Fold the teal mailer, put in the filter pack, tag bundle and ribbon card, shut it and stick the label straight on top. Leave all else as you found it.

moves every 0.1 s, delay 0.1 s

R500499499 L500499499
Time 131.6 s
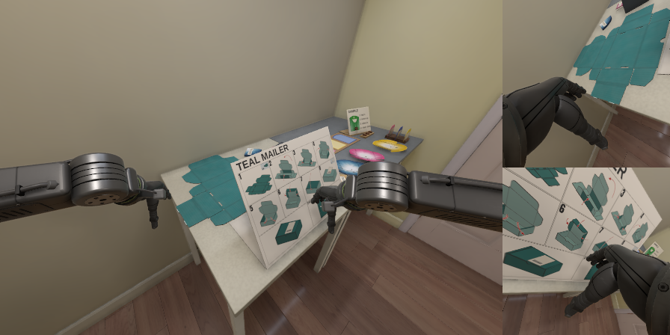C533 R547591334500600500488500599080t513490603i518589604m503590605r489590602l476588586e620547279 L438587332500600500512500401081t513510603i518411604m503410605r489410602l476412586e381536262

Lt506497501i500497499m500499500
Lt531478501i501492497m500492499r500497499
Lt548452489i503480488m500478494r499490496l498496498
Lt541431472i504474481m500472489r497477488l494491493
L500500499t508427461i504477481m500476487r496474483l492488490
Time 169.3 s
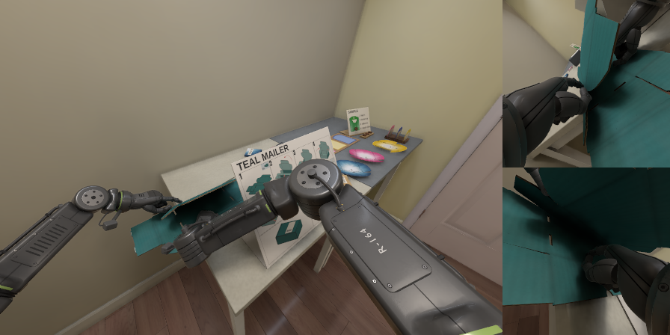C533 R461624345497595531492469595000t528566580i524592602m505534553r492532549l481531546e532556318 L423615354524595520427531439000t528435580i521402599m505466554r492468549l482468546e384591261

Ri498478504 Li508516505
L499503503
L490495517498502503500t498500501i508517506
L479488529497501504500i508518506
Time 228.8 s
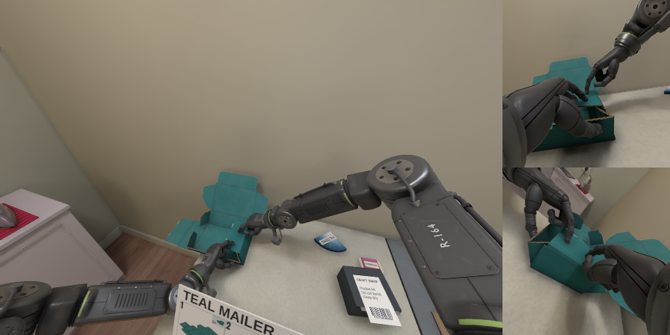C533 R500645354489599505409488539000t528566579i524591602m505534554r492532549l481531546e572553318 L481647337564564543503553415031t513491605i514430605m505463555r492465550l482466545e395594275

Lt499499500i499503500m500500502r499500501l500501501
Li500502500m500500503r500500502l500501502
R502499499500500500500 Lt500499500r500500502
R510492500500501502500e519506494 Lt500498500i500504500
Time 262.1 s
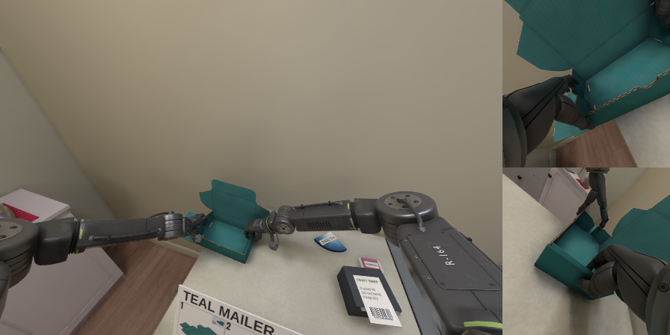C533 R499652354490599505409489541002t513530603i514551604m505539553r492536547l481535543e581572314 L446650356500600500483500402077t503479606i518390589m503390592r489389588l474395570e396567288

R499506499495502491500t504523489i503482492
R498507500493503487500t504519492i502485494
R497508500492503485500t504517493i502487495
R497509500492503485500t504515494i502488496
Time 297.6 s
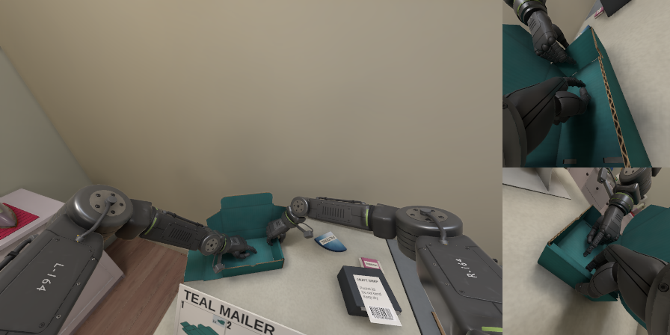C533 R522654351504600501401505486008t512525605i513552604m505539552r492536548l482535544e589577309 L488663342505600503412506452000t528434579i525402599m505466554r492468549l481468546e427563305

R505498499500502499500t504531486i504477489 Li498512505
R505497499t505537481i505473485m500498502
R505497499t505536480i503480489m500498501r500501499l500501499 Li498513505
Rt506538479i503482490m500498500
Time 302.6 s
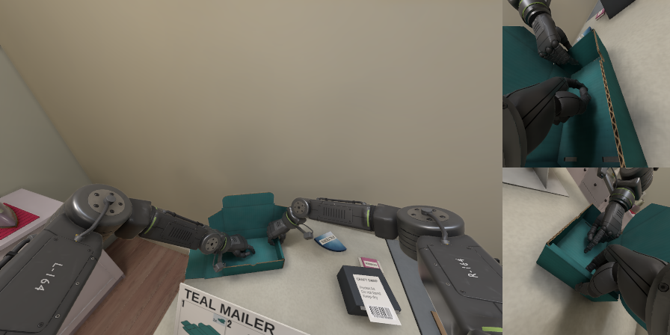C533 R522655352507600502401507490006t512524605i514547604m506539551r491536548l481535543e590577310 L489662343506600503412507452000t528434579i524412603m505466554r492468549l481468546e427563306

R504512498499500495500i500501500
Li498514503
R505510498
Li499513503
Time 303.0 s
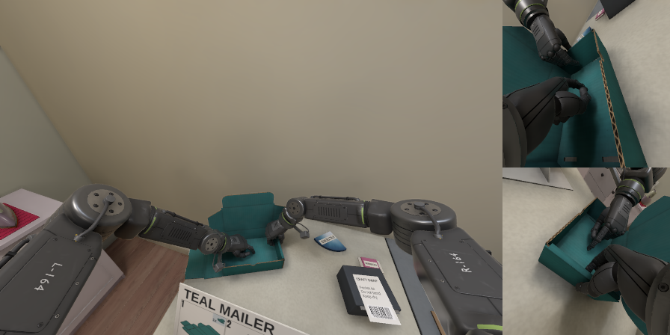C533 R522655352515599502402515490005t512525605i514548604m505538550r492536548l482534544e587575312 L489662343506600503412507452000t528434579i524411603m505466554r492468549l481468546e426563306

Li499512503
hold
hold
Li499512502
hold
Li499511502
Li499510502
hold
Li499509503
Li499509503
Li499508503
Li499508502
hold
Li499507502
hold
hold
Li499506502
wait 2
Li500506502
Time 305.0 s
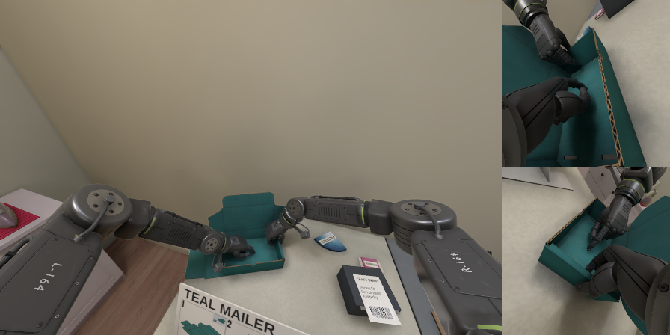C533 R523655352515599502402515490005t512525605i514548604m505538550r492536548l482534544e587575311 L489662343506600503412506452000t528434579i524409603m505466554r492468549l481468546e426563306

Li500505502
hold
Li500505501
Li499505501
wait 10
R505501498499501504500t501508498i499502501 Li500506502
R505491498499501507500t501495500i499514502m500498505r500500502l501499503e511498494
R504479498499501509500t501480500i499526502m500498510r500498505l500499503
R502467498499500510500t500475499i499526500m500499506r500498506l500499505 L501505499
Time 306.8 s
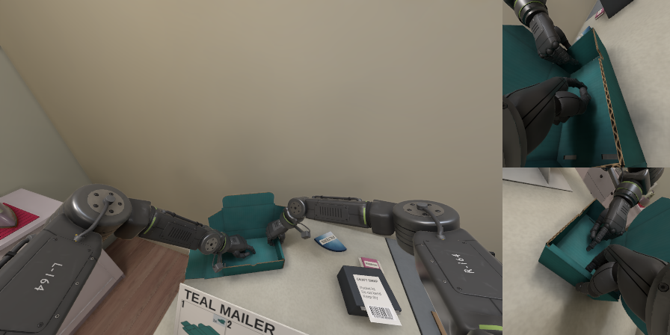C533 R523654351512599502401512490008t512525605i513552605m505538552r492536549l482534545e589575310 L489662342506600503412506452000t528434579i525408602m505466554r492468549l481468546e426563305

R493459496499501509500t500481499m500500506 L501503498i498505502
R485459495499503507500i500507499m500500504l500500503 L500500498i498505502
R485471496r500500502 L500500499i499504502
Rr500500501 Li500503502
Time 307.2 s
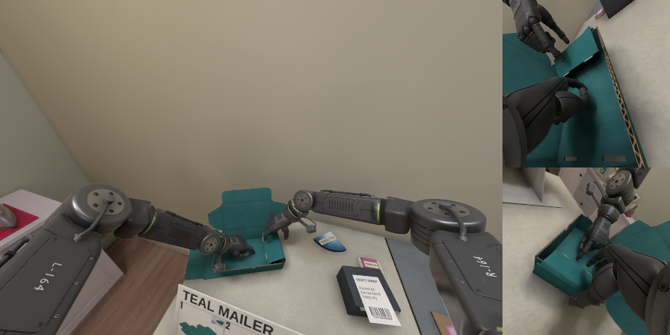C533 R520642350502600500400502491043t512501605i512578605m505537561r492534554l482533550e593571308 L488662342505600503412506452000t528434579i524410603m505466554r492468549l481468546e426562305

L499501499i500502501
Li499503501
Li500501500
Li500502501
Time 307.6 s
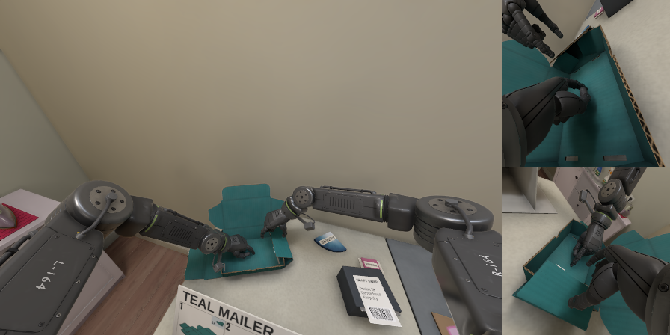C533 R518639349501600500400501493045t513500605i512578605m505536562r492534555l482533550e593569307 L488662342504600502412505452000t528434579i524410603m505466554r492468549l481468546e427561305

R499500499
R498500499 Li500502501
R498500500 Li500501500
hold
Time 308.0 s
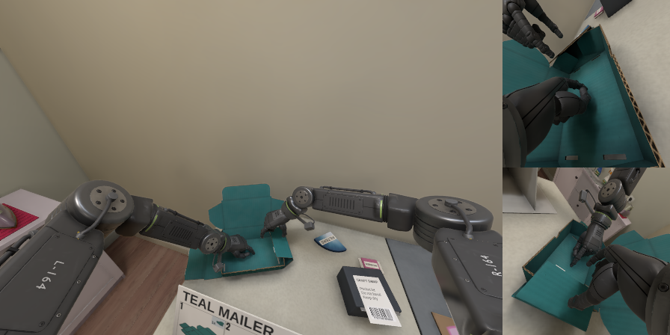C533 R518639349501600500400501493045t513500605i512578605m505536562r492534555l482533550e593569307 L488662342504600502412504452000t528434579i524409603m505466554r492468549l481468546e427561305

Li500501500
R499500499 Li500501500
hold
Li500501500
R504500499500500503500t500504500i500494500 L499491500498502503500
R510501501500499506500e504506497 L499473501494505506500i500501500e493486498
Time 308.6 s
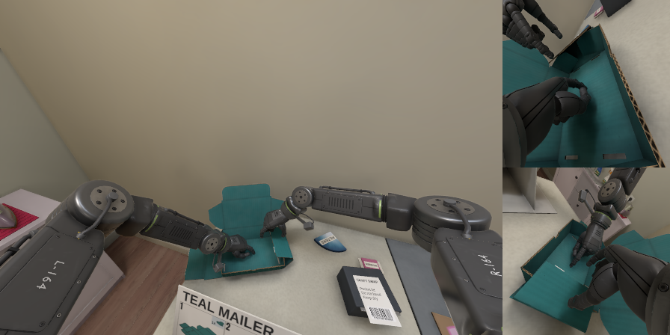C533 R518639349501600500400501493044t513500605i512578605m505536562r492534555l482533550e593569307 L488662342504600502412504452000t528434579i524408602m505466554r492468549l481468546e427561305

R517502502500499509500t500504500i500495500e511511490 L497454502492506508500i500500499e491473496
R519502503500498511500t500504500e512513489 L496442501491505508500i500499500e488466495
R521502502499499512500t500499500i500498500 L494448499493498506500i500498500e486470493
R520502502499498512500t500507500i501490500m500500499r500500499l500500499 L492465498494489502500e487478493
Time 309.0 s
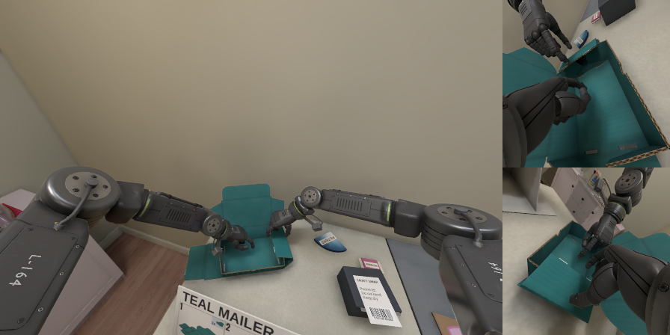C533 R523639350490600499401490491036t513505605i512572605m505536562r492534555l482533550e596572304 L487647342495600493410493458000t528434579i524408602m505466554r492468549l481468546e425553304

R518503502499499512500t500501500i500499500m500500501r499500500l501500500 L492482497495482499500e494482495
R514505502499499511500t500501500i500502500r500500501 L492491497495478497500e501483497
R510506501499500511500t500499500i500505500m500500501r500500501 L493494496496477496500e509478498
R506507500499500511500 L493494496496477496500e510479498
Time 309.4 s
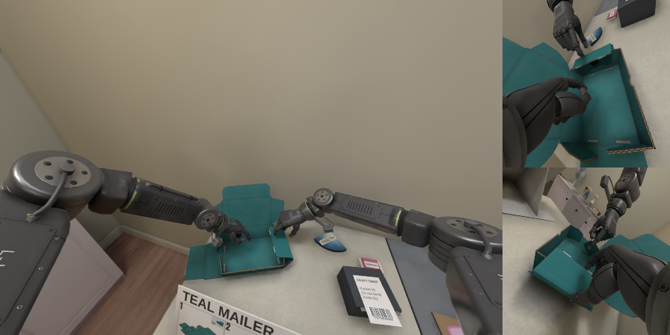C533 R528640351476597497403476490033t513507605i513570605m505536563r492534556l482533550e600577300 L484640341498599486420490441000t528434579i524407602m505466554r492468549l481468546e423544302

R504508499499500511500 L493494495496478496500e502486497
R503509499500500511500 L493494494495478496500e481505495
R502509499500501512500 L493495494496477495500e459524491
R501509500499501512500e494523494 L492496495496477495500e453535488
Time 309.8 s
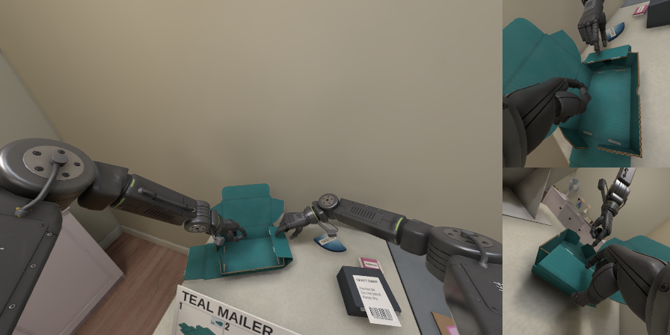C533 R529643351464593496407463490034t513507605i513571605m505536563r492534556l483533550e600582299 L482638340507598482437490423000t528434579i524407602m505466554r492468549l481468546e423539301

R501508499499501510500e493522495 L491497496498477494500e456539485
R501505499 L490499496498478492500e459539483
L490500496500478490500e464537482
L490502496500478489500
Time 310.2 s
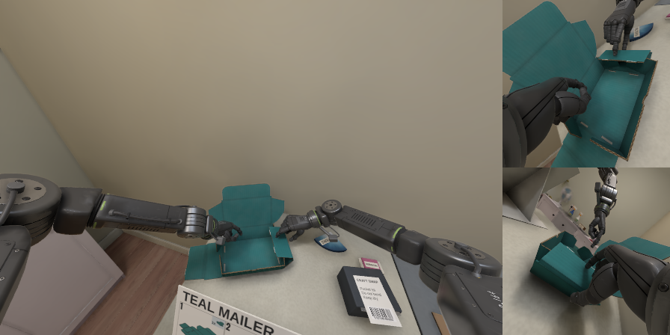C533 R530646351454589496412454492034t513507605i513571605m505536563r492534556l483533550e599588296 L480637339519597482460491409000t528434579i524407602m505466554r492468549l481468546e408551296

L490502496500478490500
L490503495500478490500
L490503495500479490500
L490502495501479489500
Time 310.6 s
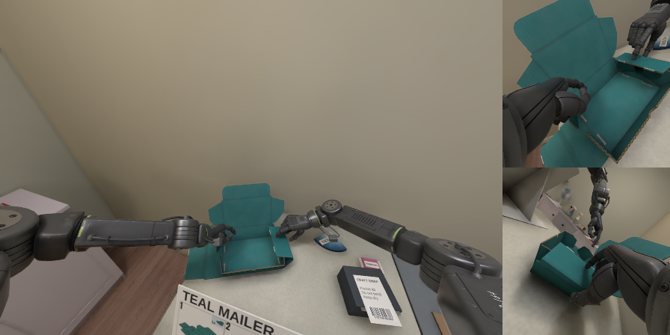C533 R530645352454589496412454492034t513507605i513571605m505536563r492534556l483533550e599589296 L477638338534593490484495401000t528434579i524407602m505466554r492468549l481468546e398562290

L490503495500479489500
L491503495500478489500
L492502496500481491500e492518487
L495501497
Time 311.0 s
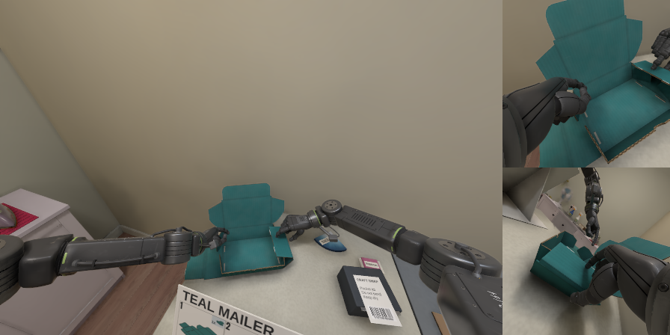C533 R530645352454589496412454492034t513507605i513571605m505536563r492534556l483533550e599589297 L474639337548588502511495401000t528434579i524407602m505466554r492468549l481468546e392574282

L498500498
hold
hold
hold
hold
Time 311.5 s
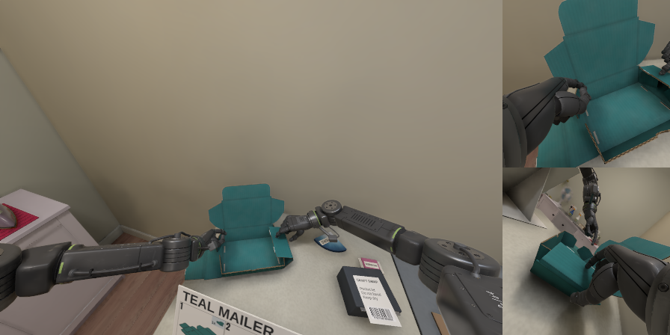C533 R530646352454589496412454492034t513507605i513571605m505536563r492534556l483533550e599589297 L473639337550587504515496401000t528434579i524407602m505466554r492468549l481468546e391575281

hold
R500498498
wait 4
Lt500506507i500498499m500500503r500500501
R500500499 Lt499531524i498492495m500495521r500501510l500500502
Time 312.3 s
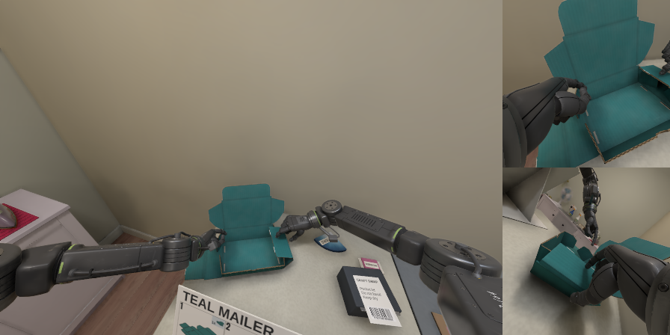C533 R530646351454589496412454492034t513507605i513571605m505536563r492534556l483533550e599589296 L473639337550587504515496401000t528434580i524407602m505466554r492468549l481468546e391575281

Lt494566524i495486491m499471540r498487538l500499523
Lt488578507i494486489m499433534r497448546l497473542
R500499499 Lt487565489i496490492m499433515r496422525l492435528
Lt491539483r499436501l492432503
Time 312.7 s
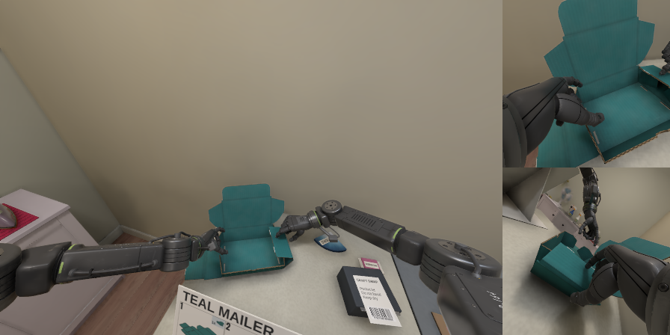C533 R530646351454589496412454492034t513507605i513571605m505536563r492534556l483533550e599589296 L473639337550587504515496401081t519505604i519393592m503421599r489439597l479457583e391575281

Lm500481494r501469490l496455482
Lm500492497r501490494l500485488
Lm500496498l501495494
Ll500497496
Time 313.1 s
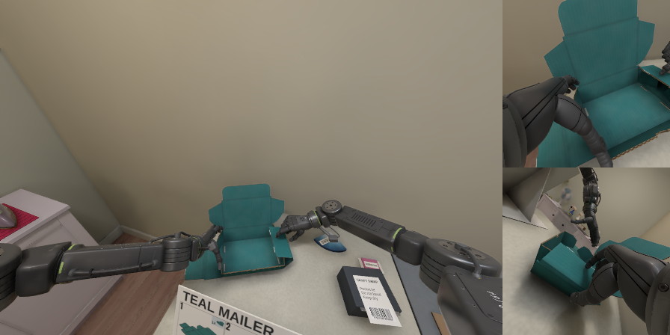C533 R530646351454589496412454492034t513507605i513571605m505536563r492534556l483533550e599589296 L473639337550587504515496401081t513531590i518390590m503391592r489391589l474398574e391575281

Ll500497496
L499505502t498500499
L497512506501499500500t500500499
L497516506502499500500
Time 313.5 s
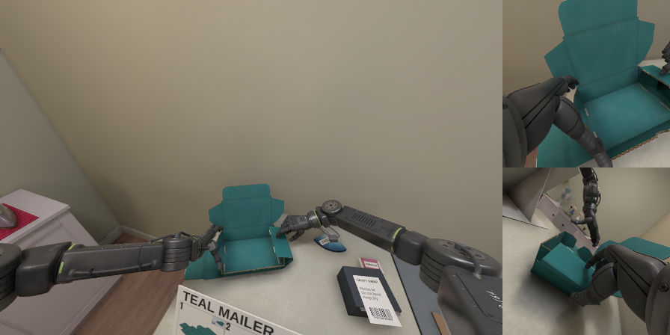C533 R530646351454589496412454492034t513507605i513571605m505536563r492534556l483533550e599589296 L473640337550587504515496401081t513532589i518390590m503389591r489389588l475396571e391575281

L498514502
L500511498
L500509496
L501507495
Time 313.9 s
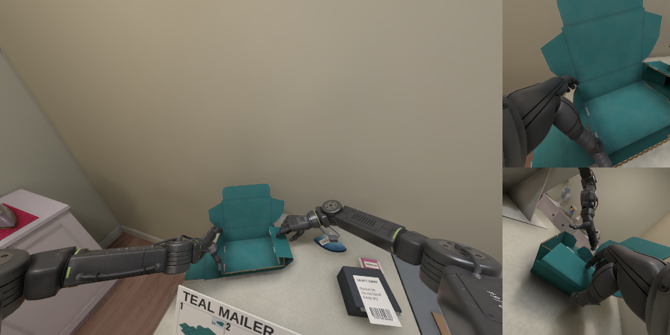C533 R530646351454589496412454492034t513507605i513571605m505536563r492534556l483533550e599589296 L473645338550587505516497401081t513531588i518390590m503389591r489389588l474395570e392578281

L501505493
L502502492
L502502492
L503502492
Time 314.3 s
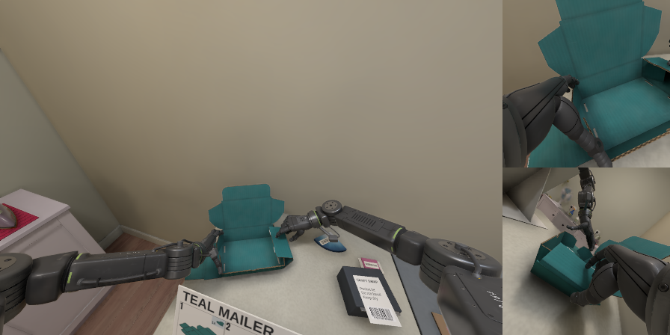C533 R530646351454589496412454492034t513507605i513571605m505536563r492534556l483533550e599589296 L473647337549587506516497401081t513531588i518390590m504388590r489389588l474395570e392580280

L503503492500499500500m499502501
L503503492
L503503492501499500500m499503502
L504505493503498500500m499504502
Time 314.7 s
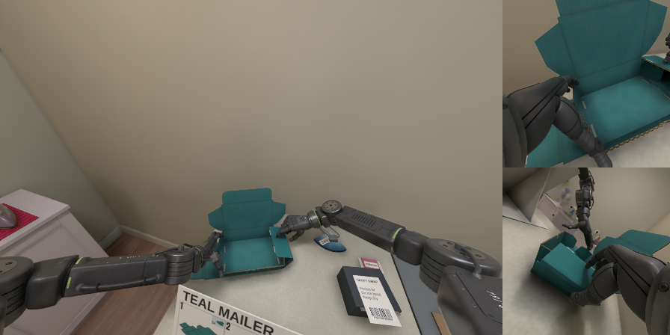C533 R530646352454589496412454492034t513507605i513571605m505536563r492534556l483533550e599589296 L474648335549587507517498401081t513531588i518390590m504387589r489389588l474395570e392582279

L504506494506497501500
L504505496506497501500m498504502
Lm498504502
Lm498503502
